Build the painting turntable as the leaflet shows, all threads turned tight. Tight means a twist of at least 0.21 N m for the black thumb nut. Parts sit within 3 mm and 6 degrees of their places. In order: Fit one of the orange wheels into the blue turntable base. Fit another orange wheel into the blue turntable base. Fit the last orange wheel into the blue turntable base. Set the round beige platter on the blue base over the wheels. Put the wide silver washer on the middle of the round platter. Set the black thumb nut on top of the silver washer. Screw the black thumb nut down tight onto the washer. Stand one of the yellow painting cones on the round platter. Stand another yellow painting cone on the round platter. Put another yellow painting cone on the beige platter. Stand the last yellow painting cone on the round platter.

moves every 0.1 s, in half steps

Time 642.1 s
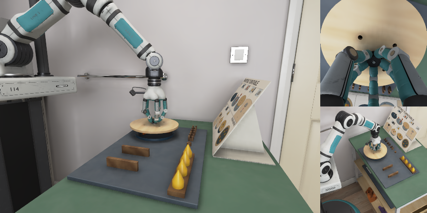C511 R494551438500600500589500545021t500482647i517492647m511515647r489515647l483495646e417422434

R500496500500604500500
R500496500500604500500
R500496500500606500500
R500496500501606498500
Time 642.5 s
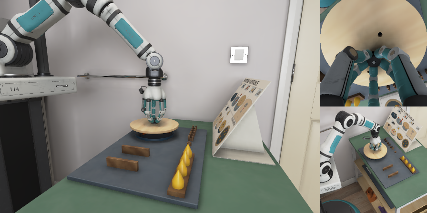C511 R494551438500600500595501470021t500482647i517493647m511515647r489515647l483495646e417422434

R500496500501606498500
R500496500500606500500
R500496500500606500500i484511490m491486491r512488491l515501492
R500496500500606500500
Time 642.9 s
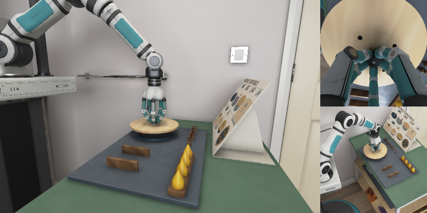C511 R494551439500600500546500411021t500482647i517493647m511515647r489516647l483494646e417422434

R500496500500606500500
R500496500500606500500
R500496500498606499500
R498496499498606499500
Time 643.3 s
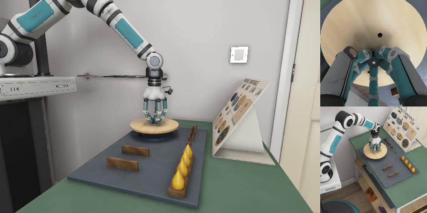C511 R494551439500600500469500405021t500482647i517493647m511515647r489516647l483494646e417422434

R498496499501604498500
R499496497501604498500
R498496499500606500500
R498496499500600500500
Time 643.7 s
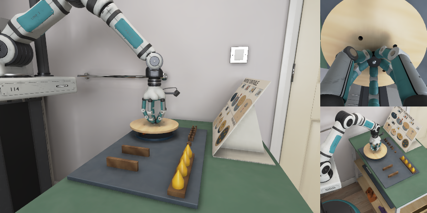C511 R494551439500600500411500454021t500482647i517493647m511515647r489516647l483494646e417422434

R498496499500562500500
R498496499500522500500
Rt500510495i486510491m493487493r511490493l512500494
Rt500508496i488509493m494489494r510492494l510499495
Rt500506497i491506495m496492496r507494496l508499497
Rt500502499i497502499m498497499r502497499l503500499
R498496499501498498500t500500499i500500499m500500499r500499500l500500499
